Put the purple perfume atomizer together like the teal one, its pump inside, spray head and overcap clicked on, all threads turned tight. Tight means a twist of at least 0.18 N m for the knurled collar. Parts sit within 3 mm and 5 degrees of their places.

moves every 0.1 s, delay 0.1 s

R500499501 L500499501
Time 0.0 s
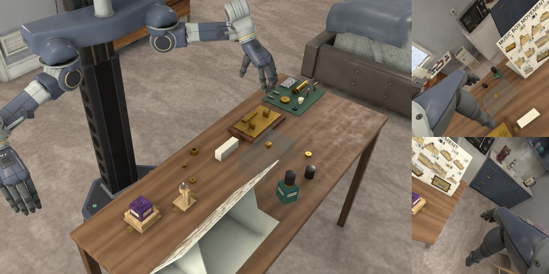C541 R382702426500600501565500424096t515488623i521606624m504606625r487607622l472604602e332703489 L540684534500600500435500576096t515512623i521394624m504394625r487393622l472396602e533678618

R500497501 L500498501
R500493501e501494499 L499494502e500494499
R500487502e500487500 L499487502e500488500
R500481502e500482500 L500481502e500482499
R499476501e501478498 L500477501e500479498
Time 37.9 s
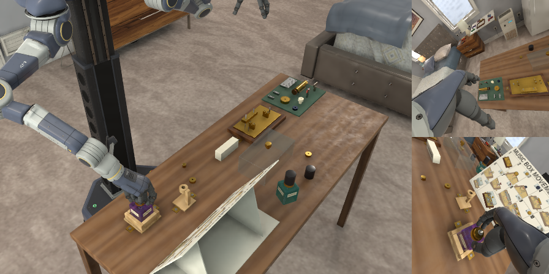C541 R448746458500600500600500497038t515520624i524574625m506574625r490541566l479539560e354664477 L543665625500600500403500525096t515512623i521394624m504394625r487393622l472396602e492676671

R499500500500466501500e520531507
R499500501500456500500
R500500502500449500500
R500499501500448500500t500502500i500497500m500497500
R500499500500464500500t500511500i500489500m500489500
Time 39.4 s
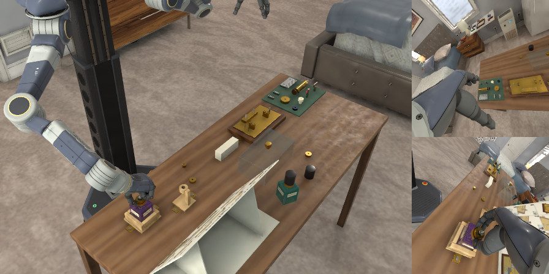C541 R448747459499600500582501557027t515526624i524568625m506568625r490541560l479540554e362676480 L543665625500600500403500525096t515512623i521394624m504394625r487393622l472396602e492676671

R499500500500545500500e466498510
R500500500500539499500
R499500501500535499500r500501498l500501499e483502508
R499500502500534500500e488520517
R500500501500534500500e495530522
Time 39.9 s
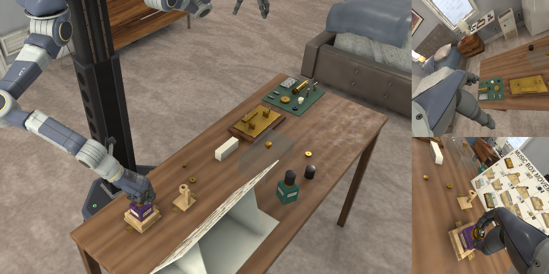C541 R448747459500600500598500483027t514526624i524568625m506568625r490542557l479541552e350679486 L543665625500600500403500525096t515512623i521394624m504394625r487393622l472396602e492676671

R500500501500535500500
R499500501500536500500t504521494r500501499l500501499
R500500500500543500500
R500500500500550501500e531538525
R499500500499554501500
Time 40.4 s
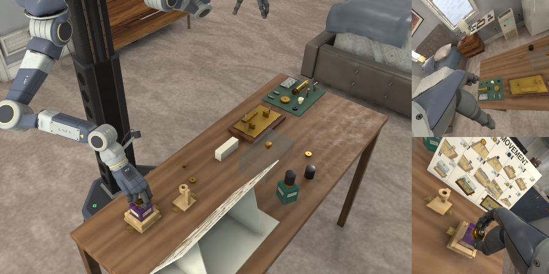C541 R448747459501600501561500421027t514526624i524568625m506568625r490543556l478542551e357698499 L543665625500600500403500525096t515512623i521394624m504394625r487393622l472396602e492676671

R499500500499555501500e547518507
R499500500500555501500
R499500500500555501500e554499492
R498500501500556501500
R498500500500556501500t505521494
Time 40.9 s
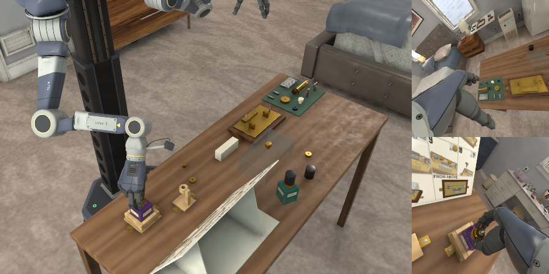C541 R448747459501600500463500407027t514526624i524567625m506568625r490543556l478542551e384702500 L543665625500600500403500525096t515512623i521394624m504394625r487393622l472396602e492676671

R498500501501555501500e551482492
R499500501501555500500t504516496i499493499m500493498
R499500501501555500500t501506499i500498500m500498500e544476493
R499500502501552500500t499499500i500501500m500501500e536473489
R499499502501532500500t499498500i500502500m500502500
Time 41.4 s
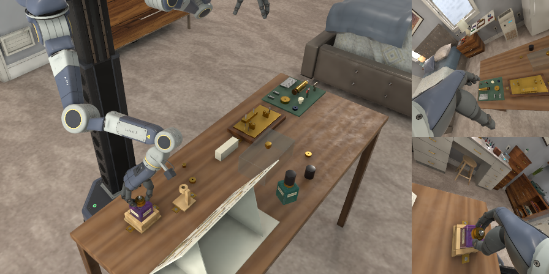C541 R448747458501600499403500475028t515525624i524568625m506568625r490543556l478542551e404694497 L543665625500600500403500525096t515512623i521394624m504394625r487393622l472396602e492676671

R499498502502511500500t500497500i500503500m500503500
Rt500496500i500503500m500503500e502494496
R498498502501496500500
R498499501500477500500
R498500500500457500500t501499500r500498503l500499501e471513497
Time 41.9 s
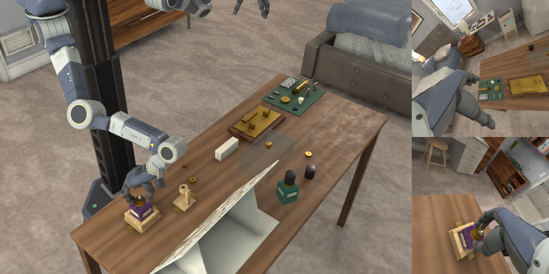C541 R448747459500600500400500496037t514521624i524572625m506573625r490543556l478542551e406691494 L543665625500600500403500525096t515512623i521394624m504394625r487393622l472396602e492676671

R498499500500447500500i499501500m500501500r500498506l501498505
R498500500500445500500r500499505l500498504e457511496
R499500501500446500500r500499503l501498506
R499500501500446500500i500501500r500500502e451504496
R499499501500446500500r500500502l501499504
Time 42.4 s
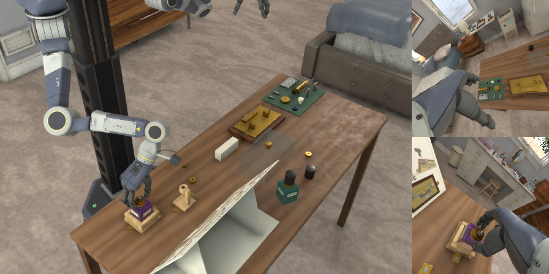C541 R448747459500600500450500414038t515520624i523573625m506574625r490541562l478539556e381696492 L543665625500600500403500525096t515512623i521394624m504394625r487393622l472396602e492676671

R499499500500446500500r500500502e447493497
R499500500500445500500r500500502e448484495
R498500500500445500500r500500502e451476492
R498500501500446499500e459466486
R499499500500448499500r500500502
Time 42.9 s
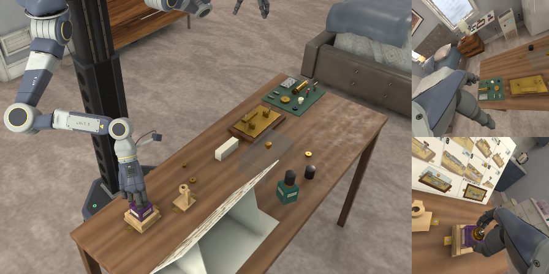C541 R448747459499600500541501409039t515520624i524574625m506574625r490541564l479539559e359690490 L543665625500600500403500525096t515512623i521394624m504394625r487393622l472396602e492676671

R499498499500458499500
R499498498501470499500
R499499498501475500500
R500498498500476500500
R500498498500476499500
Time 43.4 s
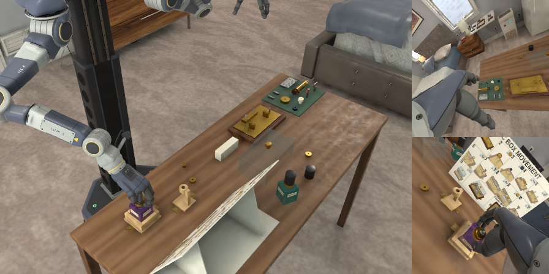C541 R448747459499600500593501464039t515520624i524574625m506574625r490541566l479539559e352664478 L543665625500600500403500525096t515512623i521394624m504394625r487393622l472396602e492676671

R500498498500477500500
R500499499500477500500
R500499501500477499500e502526508
R499499500500475499500e505530510
R499499500500466500500e518533509
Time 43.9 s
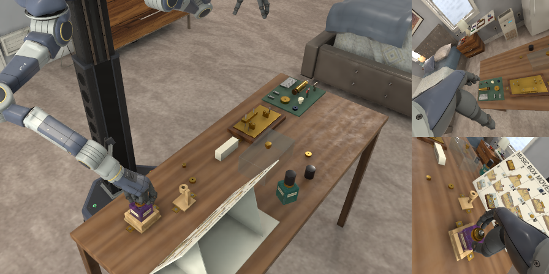C541 R448747459500600500600500508039t515520624i524574625m506574625r490541566l479539559e354671479 L543665625500600500403500525096t515512623i521394624m504394625r487393622l472396602e492676671

R499500501500456501500
R499501501500450500500
R500500500500447500500t500501500i500498500m500498500
R500499501500462500500t500510500i500490500m500490500
R500499501500484500500t501504500i500498500m500498500r500500499
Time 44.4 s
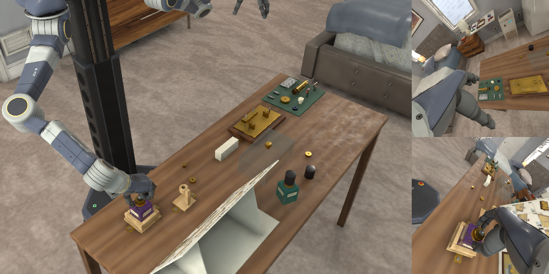C541 R448747459500600501560499580037t515521624i524573625m506573625r490541566l479539559e377674477 L543665625500600500403500525096t515512623i521394624m504394625r487393622l472396602e492676671

R498501500499496500500t501510498i500497499m500497498r500500498l500501498
Rt501516495i499496498m500496497r500500497l500500497
R499500501t501520494i499493498m500493497r500500497l501500497
Rt502517495i499493498r500500497l501501497
Rt502518495i499491498m500490497r500500497l501501497
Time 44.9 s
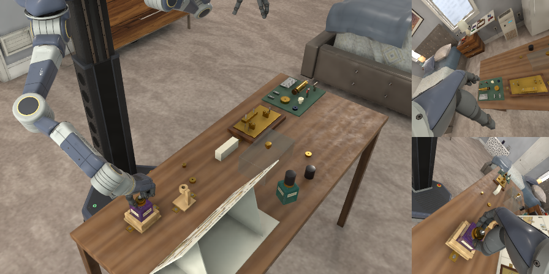C541 R448747459500600500554500584028t515526623i524569625m506570624r490541563l479539557e378674477 L542665625500600500403500525096t515512623i521394624m504394625r487393622l472396602e492676671

R500500501500509500500t501513497i499493499m500492498
R499500501500530500500t501514497r499500497l500500498e467506505
R498500500500547500500t501513497i499494499m500493498l500500498
R498500500500550500500t501517496i499493499r500501497e452507513
R499500500500548500500t502519495i499492498m499492498l500501498
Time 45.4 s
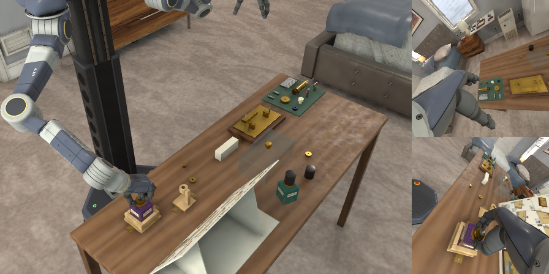C541 R448747459499600500588500548028t515525624i524568625m506569624r490541559l479540553e360677481 L543665625500600500403500525096t515512623i521394624m504394625r487393622l472396602e492676671

R499500500500542500500m499491498r500501498e471495507
R499500501500537499500m499490497e479497506
R499500501500535499500t503517495m500491497r499501498l500501499e485511513
R499500501500534500500e492526521
R499500500500534500500t503519495r500501499
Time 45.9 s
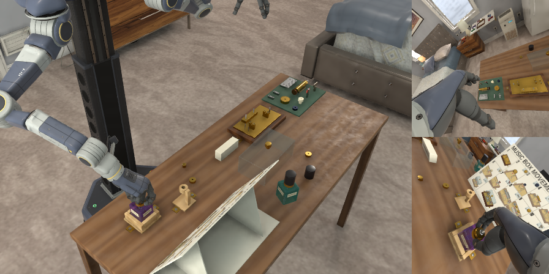C541 R448747459500600500597500476027t515526624i524568625m506569625r490542556l478541551e349681487 L543665625500600500403500525096t515512623i521394624m504394625r487393622l472396602e492676671

R499500500500535500500
R500500500500540501500r500501500
R499500500500547501500
R499500500500552500500e535534522
R499500499500555500500
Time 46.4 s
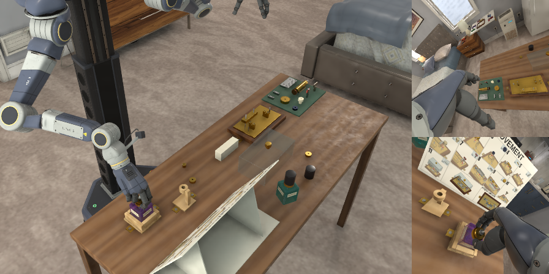C541 R448747459501600501553500415027t515526624i524568625m506569625r490543556l478542551e359700501 L543665625500600500403500525096t515512623i521394624m504394625r487393622l472396602e492676671

R498500499500555501500e550513502
R498500501500555502500
R498500501500556501500e555495491
R498500501500556501500
R498500500501556501500
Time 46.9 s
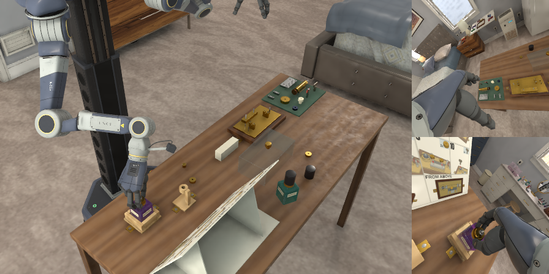C541 R448747458501600500454500411028t515526624i524568625m506569625r490543556l478542551e386702500 L543665625500600500403500525096t515512623i521394624m504394625r487393622l472396602e492676671

R498500501501555501500e550481492
R498500502501555501500t501510498i499496499m500495499
R498500502502556500500t501500500i500501500m500500501e542475493
R499499503502543500500t500499500i500502500m500502500e529476491
R499499502501520500500t500498500i500503500m500503500
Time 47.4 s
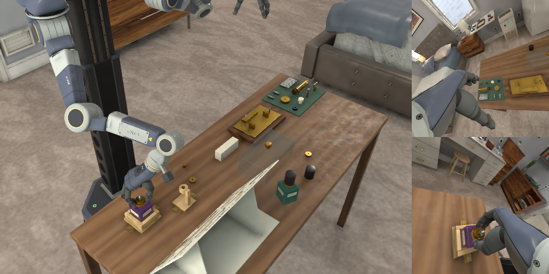C541 R448748458501600499401500486029t515525624i524569625m506570625r490543556l478542551e406693497 L543665625500600500403500525096t515512623i521394624m504394625r487393622l472396602e492676671

R498498502t500497500i500503500m500504499
Rm500503500e500497496
R498498500500487500500i500501500m500501500
R499499499500465500500t500498500r500499502l500499501
R499500500500451500500t500498500i500501500r500499504l500498505e466515498
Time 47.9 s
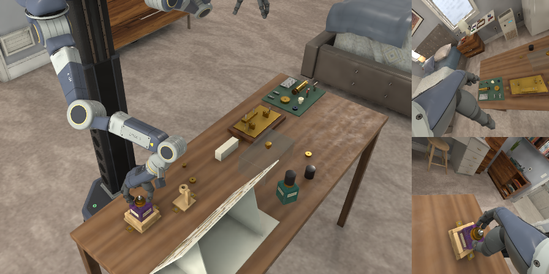C541 R448747459500600499400500496036t515522624i524573625m506574625r490543556l478542551e407690495 L543665625500600500403500525096t515512623i521394624m504394625r487393622l472396602e492676671

R498500501500446500500r500497505l500499504
R498500501500445501500r500498506l501499506e454511497
R499500501500446501500r500500504
R499500501500446500500r500501504l501499504e449503498
R499499501500446500500r500500502l500500502
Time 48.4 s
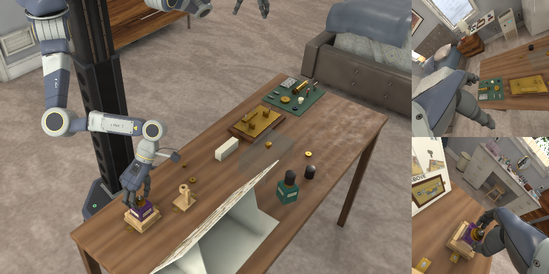C541 R448747459500600500459500409038t515520624i524574625m506573625r490541563l479539558e378697493 L543665625500600500403500525096t515512623i521394624m504394625r487393622l472396602e492676671

R498499500500446500500r500500502e446491498
R499500500500445500500r500499501l500500501e448482494
R499500500500445500500
R498500500501446500500e463460482
R498499499501452499500
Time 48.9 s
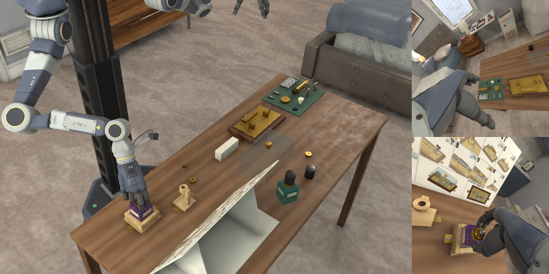C541 R448747460499600500559501419038t515520624i524574625m506573625r490540566l479539560e353685489 L543665625500600500403500525096t515512623i521394624m504394625r487393622l472396602e492676671

R498498498501464499500
R499498498501472499500
R500498499500474499500
R500498498500474499500
R500498497500475500500
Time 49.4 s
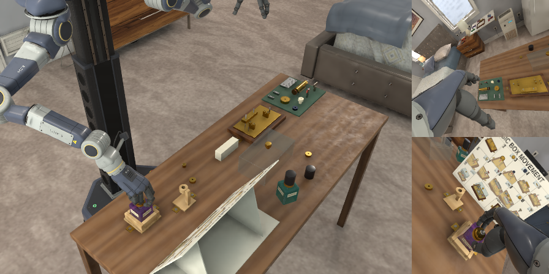C541 R448747459499600500596501471038t515520624i524574625m506574625r490540566l479539560e352665478 L543665625500600500403500525096t515512623i521394624m504394625r487393622l472396602e492676671

R500498498500476500500
R500499500500475499500e504523507
R499499500500473499500e508530509
R499500501500464500500
R499500501500455500500
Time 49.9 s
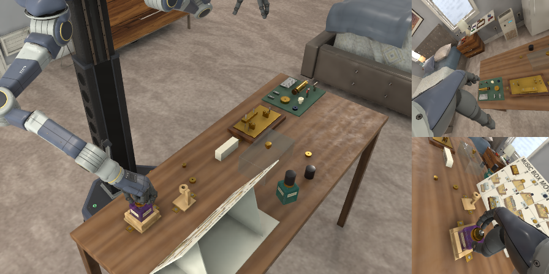C541 R448747459500600500598500521038t515520624i524574625m506573625r490540566l479539560e357674480 L543665625500600500403500525096t515512623i521394624m504394625r487393622l472396602e492676671

R500500501500449500500
R500500500500448500500t500502500i500498500m500498500
R500499500500464500500t500511500i500490500m500490500
R500500501499485500500t500504500i499499500m500499500
Rt501510498i499497499m500497499r500501498l500500498
